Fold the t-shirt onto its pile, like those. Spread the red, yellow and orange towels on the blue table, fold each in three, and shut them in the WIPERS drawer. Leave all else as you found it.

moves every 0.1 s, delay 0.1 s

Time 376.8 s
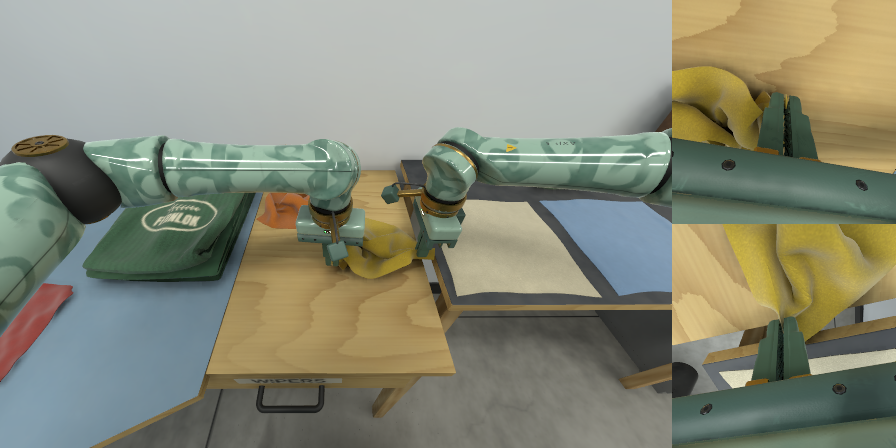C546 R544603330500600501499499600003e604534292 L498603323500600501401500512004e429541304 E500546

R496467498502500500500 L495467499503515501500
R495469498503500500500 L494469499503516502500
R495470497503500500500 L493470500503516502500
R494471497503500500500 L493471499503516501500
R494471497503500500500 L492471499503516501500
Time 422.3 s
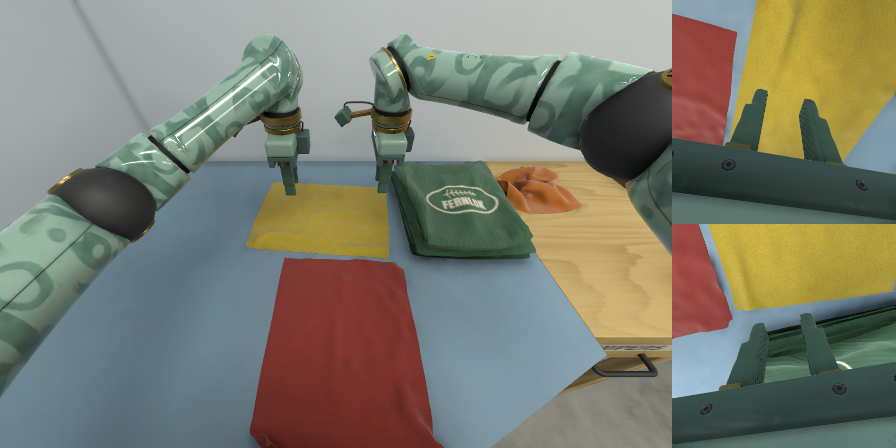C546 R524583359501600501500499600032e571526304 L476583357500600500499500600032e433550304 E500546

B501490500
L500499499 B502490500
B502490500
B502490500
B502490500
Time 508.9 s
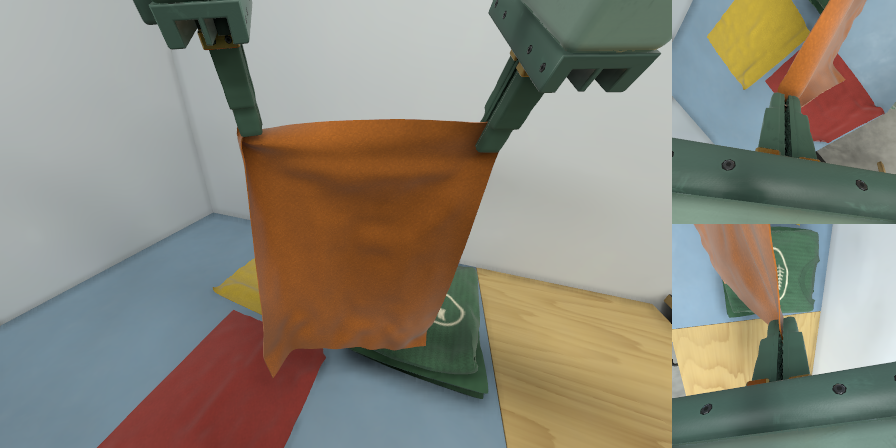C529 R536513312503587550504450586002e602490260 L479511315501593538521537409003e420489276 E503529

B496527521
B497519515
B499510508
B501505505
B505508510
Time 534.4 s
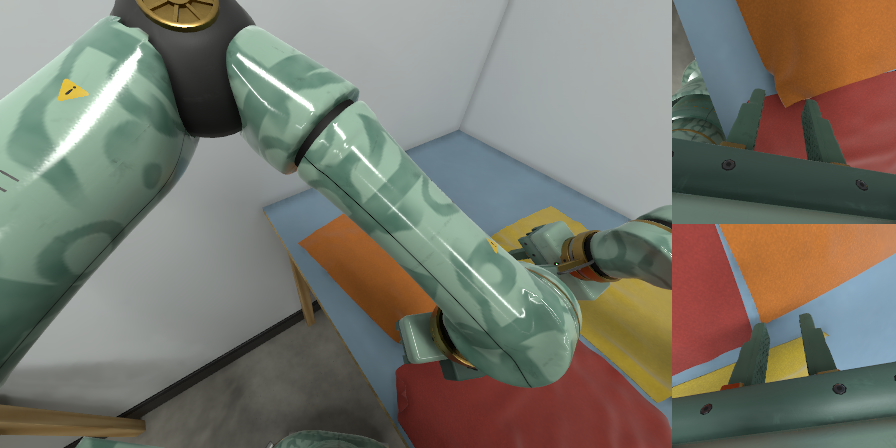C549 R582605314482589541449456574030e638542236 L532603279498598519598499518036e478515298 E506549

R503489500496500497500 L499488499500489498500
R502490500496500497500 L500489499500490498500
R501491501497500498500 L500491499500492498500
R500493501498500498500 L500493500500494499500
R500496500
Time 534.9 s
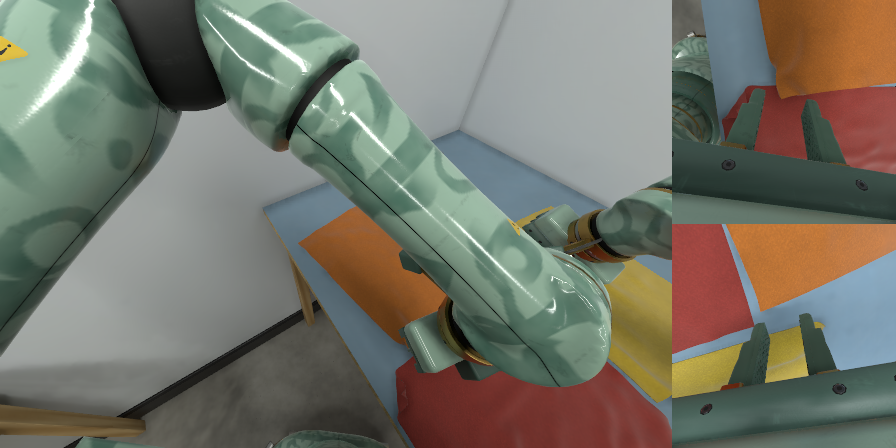C549 R583599314487593534447464577030e637540240 L532597279498598519593495538036e477509296 E506549

hold
hold
R498498502499503501526 L498498502499499499520
R496497505498506502500e497495510 L495497505499497499500
R493495510497508503500 L493497509499496499500
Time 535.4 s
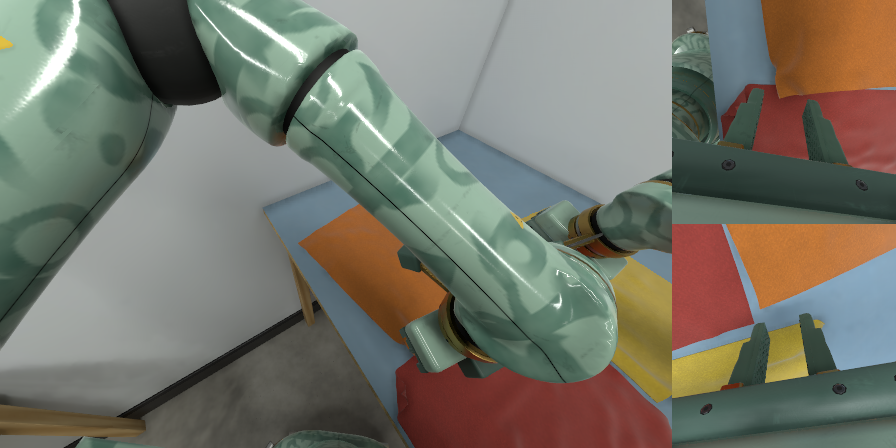C549 R583598314488594533448466578038e637540241 L532596279498598519591494541054e476508296 E506549

R491494512496511503500 L491496511498495500500
R490494514495513504500 L490495514497493500500
R489494516495514504500 L489496515498492499500
R488494516495515504500 L489496515498492499500
R488494516495515504500 L489496515497493499500
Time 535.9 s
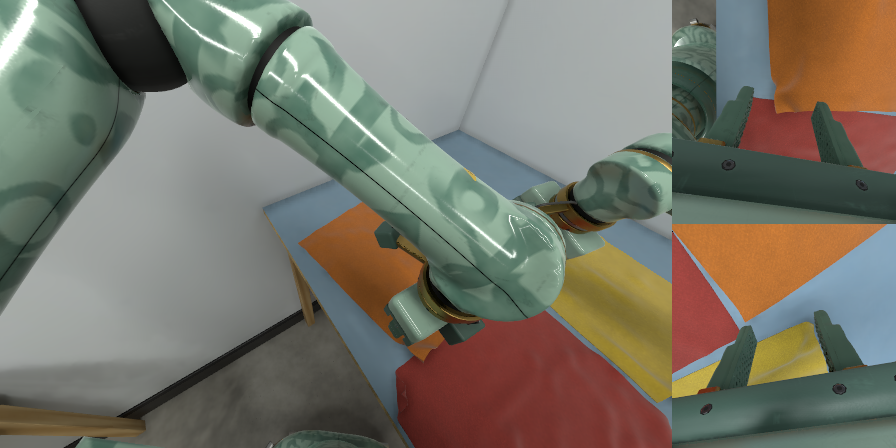C549 R579596321488595528468470590056e633537252 L527594285497599515586495551056e469507299 E506549

R488495516495514505500 L489497515497493499500
R488496516495514505500 L488498515498492499500
R488497516495515505500 L488498515498492499500
R488497515495515504500 L488498515497493499500
R488497516496515504500 L488498515497493499500
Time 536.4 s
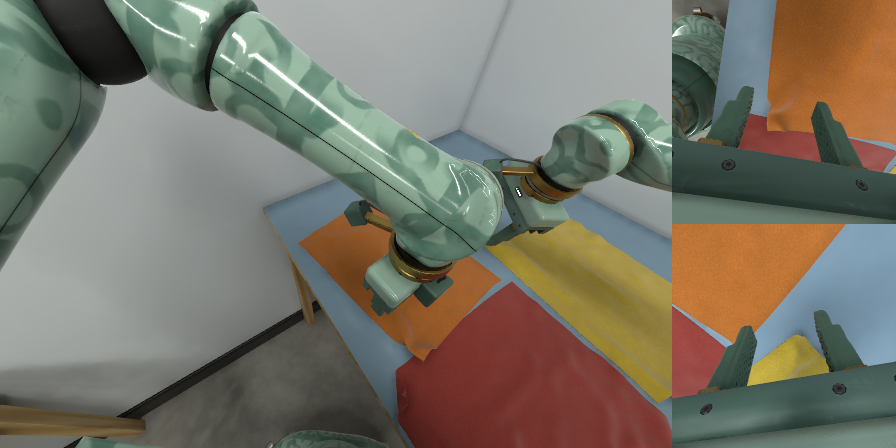C549 R572593330486597521497478598056e627537264 L521593293498600510578496563056e459508302 E506549

R487497516496515504500 L488498515498492499500
R488498516495515505500 L488499515498492499500
R488498516495514505500 L488500515498492499500
R487499516495514505500 L488500515497493499500
R487499516495515504500 L488499515497493499500
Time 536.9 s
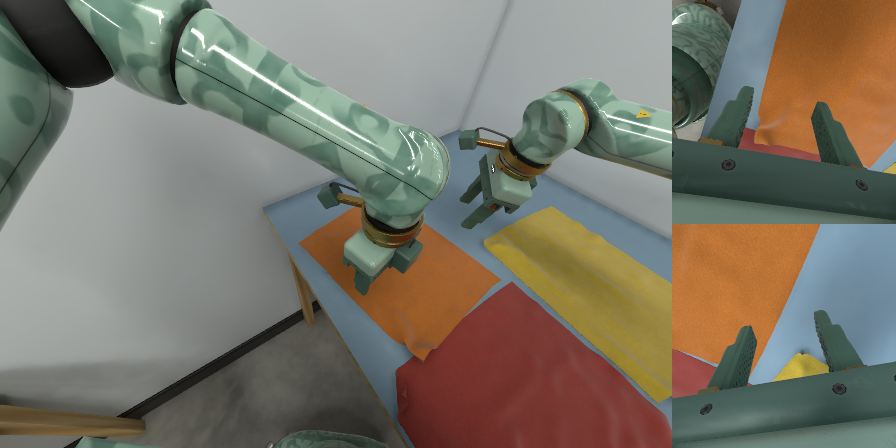C549 R565592339483597515526489596056e620537273 L515592302499600504568497573056e450509305 E506549

R487498516496515504500 L488499515498492499500
R487498516496515504500 L488499515498492499500
R488500516498515503500 L488500515499493500500
R488501516500516501500 L488501515499493500500
R487501516501516500500 L488501514500492500500
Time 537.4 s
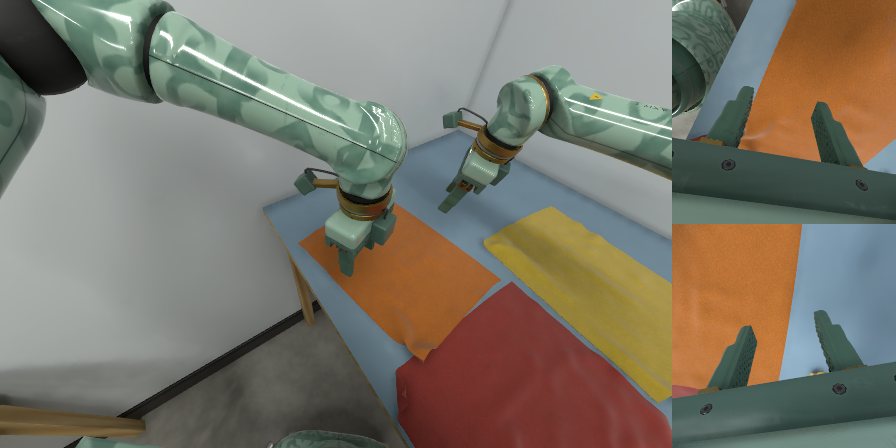C549 R558592348479597512552500585056e611539282 L508592310501600500557500582056e441511306 E506549

R486501516501516500500 L487502514500492500500
R486502516501516500500 L487503515500492500500
R487503516502516500500 L487504515500492500500e492501500
R487504516502516500500 L487505514500492501500e493501500
R487505515501517500500 L487505514501492500500e494501500
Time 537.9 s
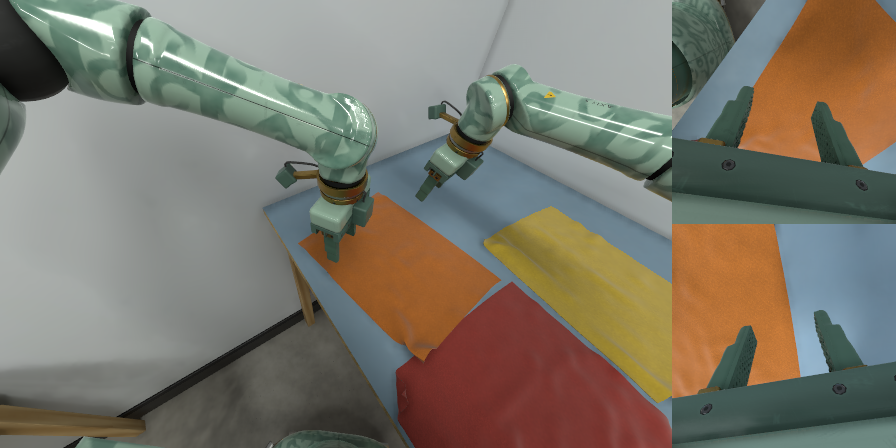C549 R551594357484597519576500565056e603540288 L502594318501600499544500590056e436512306 E506549

R486506516501517500500 L487507515501492500500e492504502
R486506516501516500500 L487507515500493500500e492504501
R486507515501516500500 L487508514500493500500
R486508516502516500500 L487507514500492500500
R486508516502516500500 L487508514500492500500
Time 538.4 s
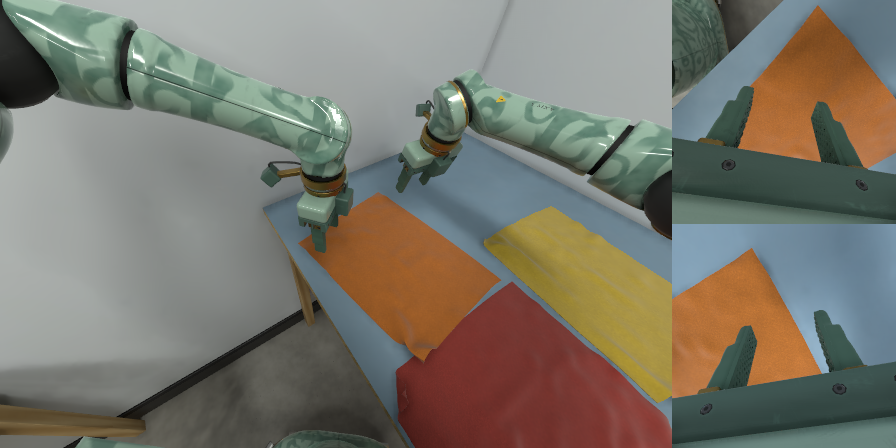C549 R544597365490597523592500539056e591542294 L495598326501600500531500595056e432514307 E506549

R486509516501516500500 L486509514500492500500
R485509516501516500500 L486510514500492500500
R485509516502516500500 L487510514501492500500
R487509514502515500500 L488509513501493500500
R489508513501513500500 L489509511500494500500
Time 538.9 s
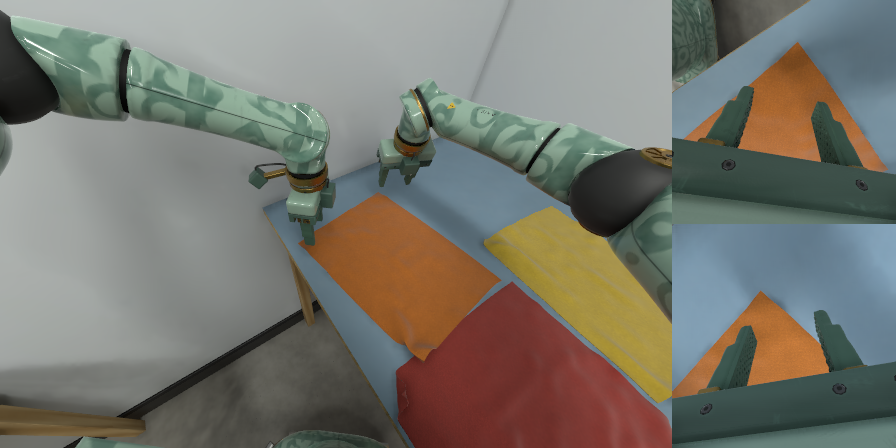C549 R536603374497596526600500509056e576545298 L487603334501600500516500599056e428518307 E506549

R491506510501510500500 L492507509500495500500
R493504507501507500500 L494505506500497500500
R497501503501504500500 L497502503
R499500501
hold
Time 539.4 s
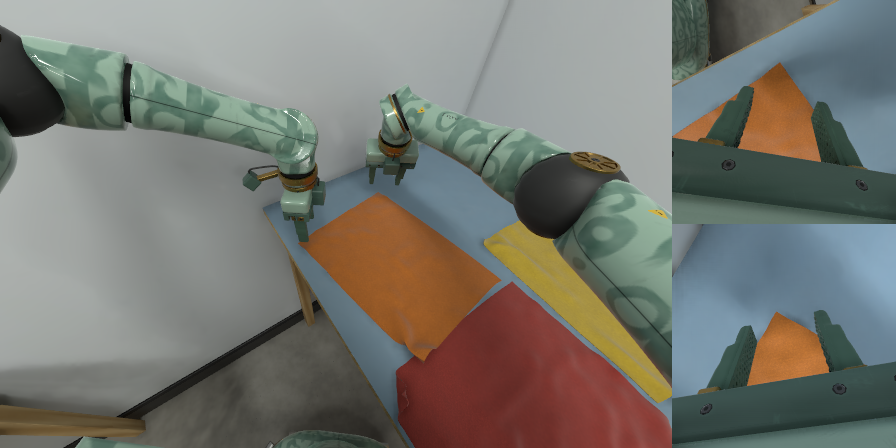C549 R532606379501596527600501492056e563547300 L483607338501600499509501600056e426521308 E506549

L500499499
R500499499 L500499499500499500500
R499501498 L500501498
R497503497501499499500 L499504496501499501500
R495506495502498499500 L498507495501498501500
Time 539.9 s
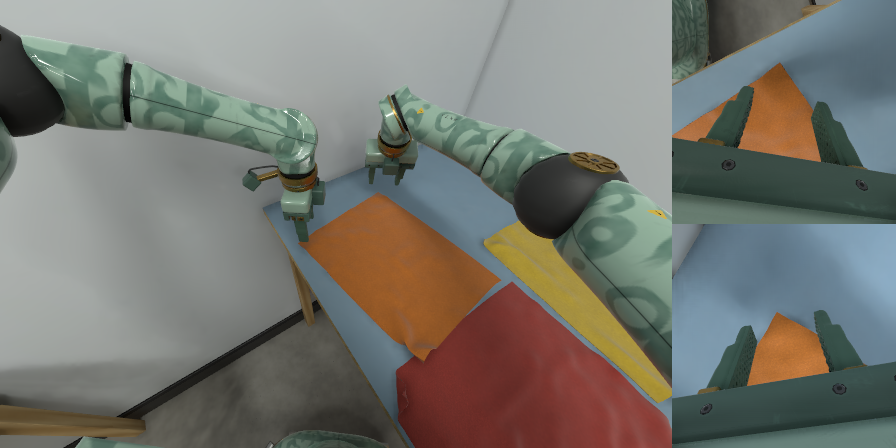C549 R531607379502596527600501492056e563547300 L483607338501600499508501600056e426521308 E506549

R495508494502498500500 L498509495
R496511496502498500500 L499511495500498500500
R497512498502498500500 L499512497500498500500
R498511498 L500512498
R500510499 L500511499
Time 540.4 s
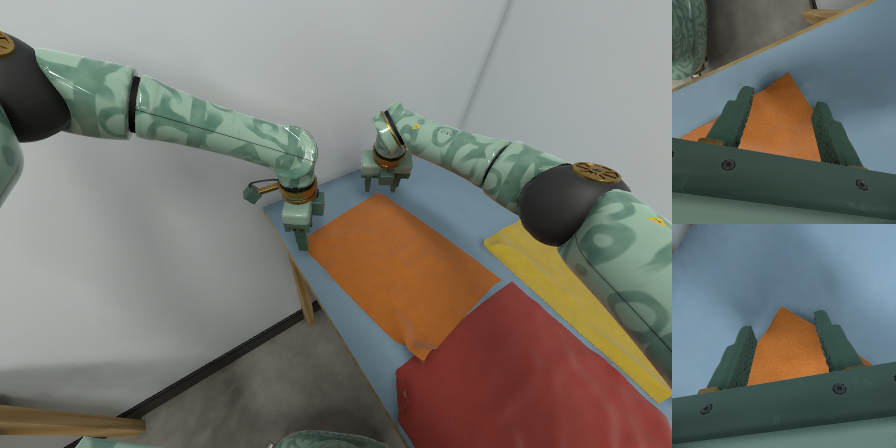C549 R529612377502595531600500495056e566551299 L483612336500600500504500600056e426523308 E506549

R500508499 L500508499
R500506499 L500506499
hold
hold
hold
